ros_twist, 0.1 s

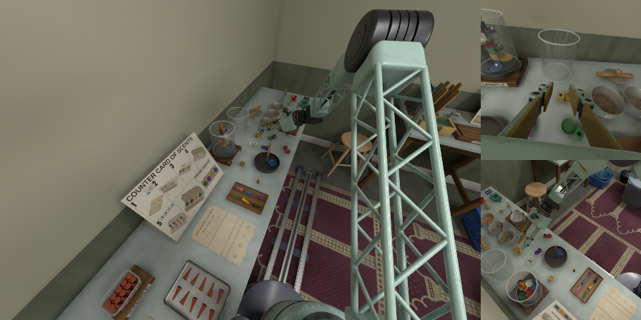R 907 485 106, 8 81 -59, 99 -12 -2, 43. Base. Camera 50 244 781, 59 28 -76, 43 -90 0

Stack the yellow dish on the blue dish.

twist: {linear: {x: 0.021, y: 0.036, z: -0.062}, angular: {x: 0.02, y: -0.04, z: 0.16}}
gripper: {position: 0.043}
cmd_vel: {linear: {x: 0.000, y: 0.000}, angular: {z: 0.00}}
